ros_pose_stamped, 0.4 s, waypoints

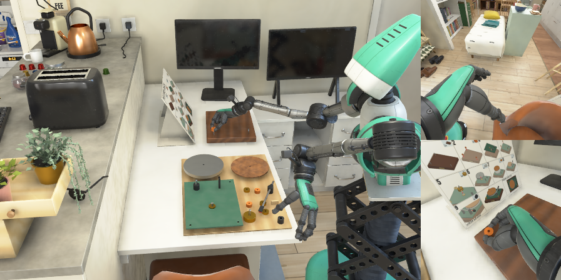R 739 -403 75, 46 42 -78, 69 -73 1, 9, tips 17 31 124, 15 64 125, 6 45 64, -10 43 57, -22 42 51. L 347 412 215, 50 35 -79, 65 -76 7, 96, tips 15 12 123, 21 -106 124, 4 -106 125, -13 -107 122, -28 -104 102. Base. Camera 359 1374 1034, 19 -85 -49, -98 -21 -2
right_pose: {position: {x: 0.7389, y: -0.4034, z: 0.0749}, orientation: {x: -0.877, y: -0.351, z: -0.308, w: 0.116}}
right_gripper: {position: 0.0091}
right_thumb: {thumb_x: 0.0168, thumb_y: 0.0305, thumb_z: 0.1242}
right_index: {index_x: 0.0151, index_y: 0.0644, index_z: 0.1253}
right_middle: {middle_x: 0.0065, middle_y: 0.0448, middle_z: 0.0636}
right_ring: {ring_x: -0.0098, ring_y: 0.0432, ring_z: 0.0566}
right_little: {little_x: -0.0219, little_y: 0.0416, little_z: 0.0512}
left_pose: {position: {x: 0.3470, y: 0.4122, z: 0.2152}, orientation: {x: -0.884, y: -0.337, z: -0.314, w: 0.081}}
left_gripper: {position: 0.0960}
left_thumb: {thumb_x: 0.0150, thumb_y: 0.0120, thumb_z: 0.1231}
left_index: {index_x: 0.0211, index_y: -0.1056, index_z: 0.1242}
left_middle: {middle_x: 0.0040, middle_y: -0.1062, middle_z: 0.1253}
left_ring: {ring_x: -0.0126, ring_y: -0.1069, ring_z: 0.1215}
left_little: {little_x: -0.0281, little_y: -0.1044, little_z: 0.1022}
base: {forward: 0.0000, left: 0.0000, turn_left: 0.000}

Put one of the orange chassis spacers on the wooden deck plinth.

right_pose: {position: {x: 0.7387, y: -0.4032, z: 0.0581}, orientation: {x: -0.875, y: -0.354, z: -0.307, w: 0.120}}
right_gripper: {position: 0.0000}
right_thumb: {thumb_x: 0.0168, thumb_y: 0.0376, thumb_z: 0.1229}
right_index: {index_x: 0.0161, index_y: 0.0582, index_z: 0.1238}
right_middle: {middle_x: 0.0064, middle_y: 0.0450, middle_z: 0.0637}
right_ring: {ring_x: -0.0099, ring_y: 0.0432, ring_z: 0.0567}
right_little: {little_x: -0.0211, little_y: 0.0408, little_z: 0.0520}
left_pose: {position: {x: 0.3466, y: 0.4119, z: 0.2159}, orientation: {x: -0.884, y: -0.337, z: -0.314, w: 0.081}}
base: {forward: -0.0001, left: 0.0003, turn_left: 0.000}
